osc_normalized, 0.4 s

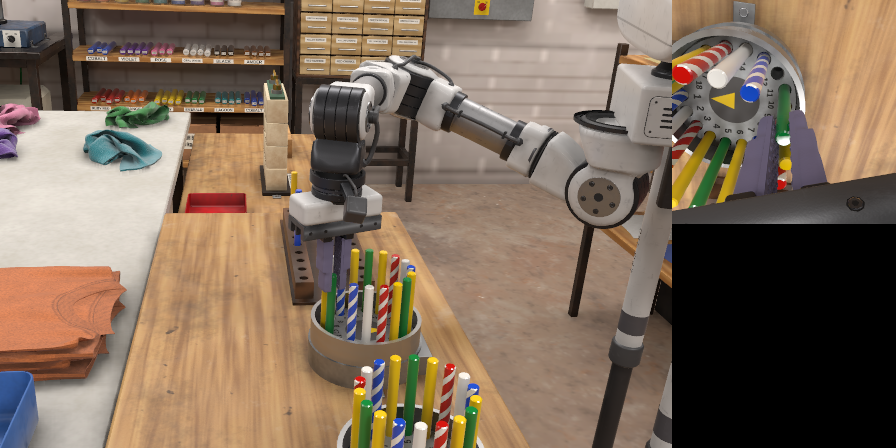R 614 266 135, 1 -1 -100, 78 63 0, 10. Base. Camera 463 1104 555, 16 -91 -37, -98 -19 4

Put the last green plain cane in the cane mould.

[0.000, 0.000, 0.000, 0.000, 0.000, 0.000, 0.59, 0.000, 0.000, 0.000]
